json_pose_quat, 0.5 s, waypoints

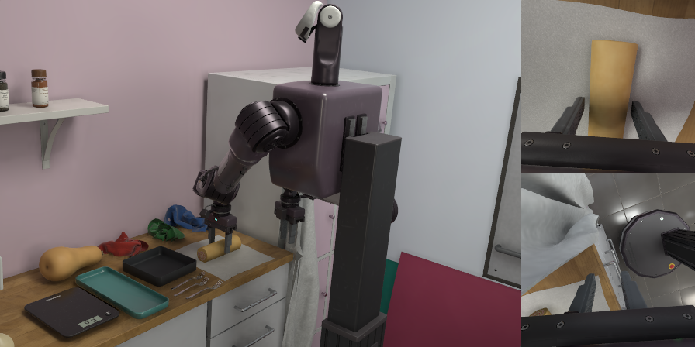R 298 -231 963, 0 0 -100, -96 26 0, 35. L 483 -90 912, 0 0 -100, 100 0 0, 64. Base. Camera -764 1255 1708, 60 -75 -27, -77 -64 6
{"right": {"position": [0.298, -0.231, 0.963], "rotation": [0.000, -0.606, 0.795, 0.001], "gripper": 0.035}, "left": {"position": [0.483, -0.090, 0.912], "rotation": [0.000, -0.708, -0.706, 0.000], "gripper": 0.064}, "base": [0.000, 0.000, 0.000]}

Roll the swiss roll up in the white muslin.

{"right": {"rotation": [0.000, -0.606, 0.796, 0.002]}, "left": {"position": [0.483, -0.090, 0.923], "rotation": [-0.012, -0.708, -0.706, -0.010], "gripper": 0.066}}
